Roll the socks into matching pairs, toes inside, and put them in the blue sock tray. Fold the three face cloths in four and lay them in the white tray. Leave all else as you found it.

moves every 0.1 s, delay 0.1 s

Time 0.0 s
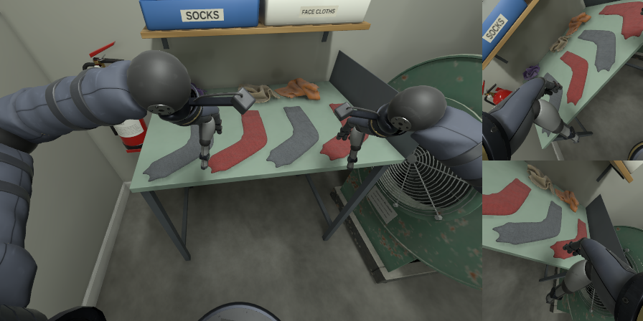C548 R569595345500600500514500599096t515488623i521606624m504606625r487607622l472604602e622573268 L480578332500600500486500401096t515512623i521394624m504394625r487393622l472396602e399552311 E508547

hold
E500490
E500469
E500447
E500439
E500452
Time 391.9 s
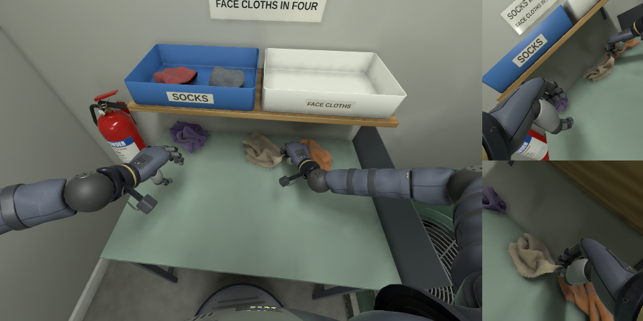C552 R541653374486583554479444580000t517540623i523555626m505554626r488547622l472549609e609581293 L449617329515593534462537415044t515483624i521424625m504424625r488423622l472421609e364561255 E494552

R496493478499497500500 L497503500497498492500
R493488466499495500500e514490489 L495506500496497489500r500497500
R491484461499493499500e516487488 L495507500496497486500
R489480461499492499500e516487487 L495507501495496484500
R489480463498493500500e515487487 L495507501494496484500
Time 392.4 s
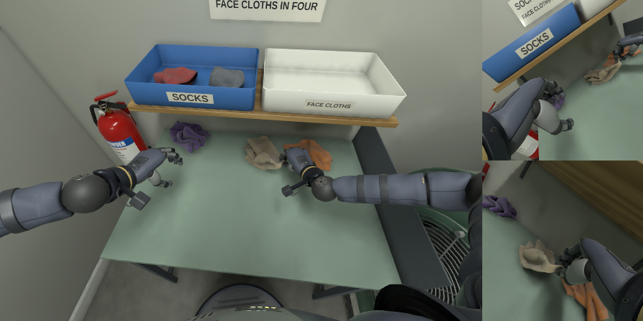C552 R538647360482584552472445579000t518540623i523555626m505553626r488547622l472549609e617576288 L448619329531590530473538412050t515485624i521421625m504421625r488420622l472419609e362563249 E494552

R488478468498493500500 L495507501495496485500
R488476472497493500500 L495508500495496485500
R486472474496493501500 L495508500495496485500
R485469476495494503500 L495507501495496486500
R483466478495494503500 L496507501496497486500
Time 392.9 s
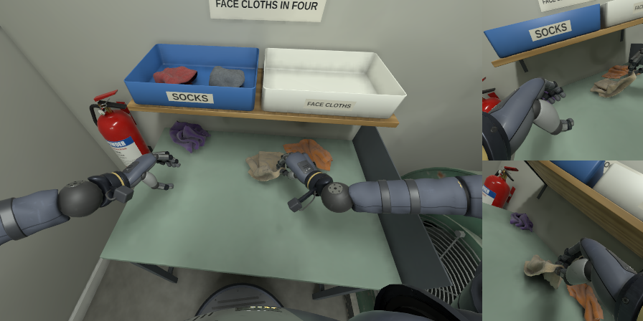C552 R531634343476586545463449578000t518540624i523555626m505553626r488547622l472549609e622569282 L446623329553581524490534407050t515485624i521421625m504421625r488420622l472419609e362567244 E494552

R481464480495494503500e504481500 L496507501496497486500
R480462482494494503500 L496507501495496486500
R479461485494494502500 L496507501495496486500
R479461489494494502500 L496507500496497487500
R480461494494494503500 L496507500496497487500
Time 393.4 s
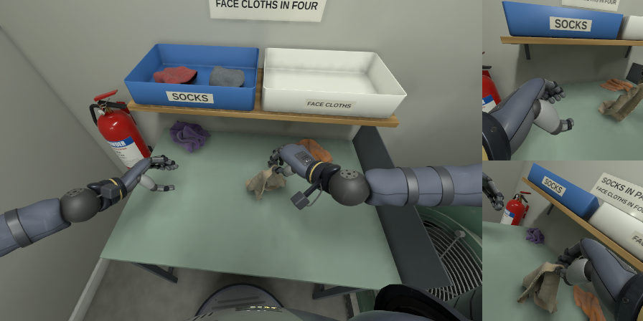C552 R520614333468589533457455578000t518540624i523555626m505553625r488547622l472549609e623559284 L445626330571567522504527404050t515485624i521421625m504421625r488420622l472419609e363575239 E494552

R481461498494494504500e495474509 L496508501495496486500
R482461502493494504500 L497508501495496486500
R482462504493494504500 L496508500495496486500
R481462505492495504500 L496508500496496486500
R481461505492495505500 L496508500496496486500
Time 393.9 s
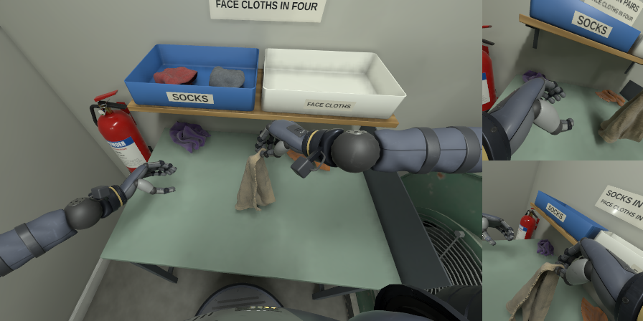C552 R509592333458589517451462579000t518540624i523555626m505553625r488547622l472549609e619545289 L443630330586547522517515403050t515485624i521421625m504421625r488420622l472419609e367588231 E494552

R481461506493495505500 L497508500495497486500
R481461508493495505500e485469508 L497508500495497486500
R481462509493495504500e485466507 L497508500496496487500
R485468508494496504500 L497507500497497490500
R489478505496497503500 L498504500497498493500
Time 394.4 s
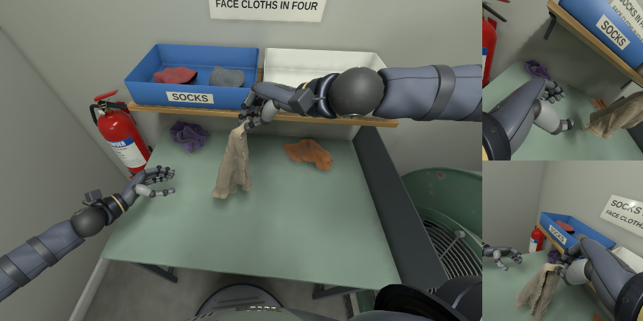C552 R499573336451587503447468578000t518540624i523555626m505553625r488547622l472549609e613530292 L442633330593528524525503403050t515485624i521421625m504421625r488420622l472419609e371597227 E494552

R495489503 L500502500498499496500
hold
hold
R501500499499500500500
R500500499
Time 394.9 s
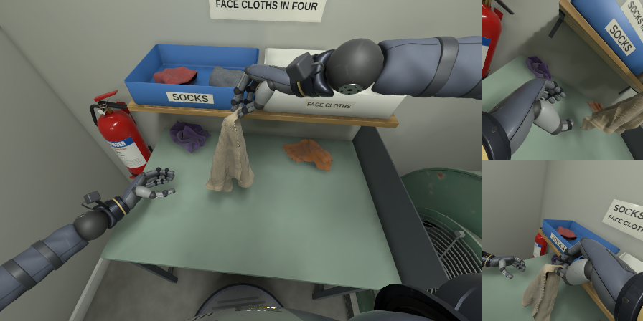C552 R497569337449586500446469578000t518540624i523555626m505553625r488547622l472549609e611528293 L442634330594524525526500403050t515485624i521421625m504421625r488420622l472419609e372597226 E494552

hold
hold
hold
hold
hold
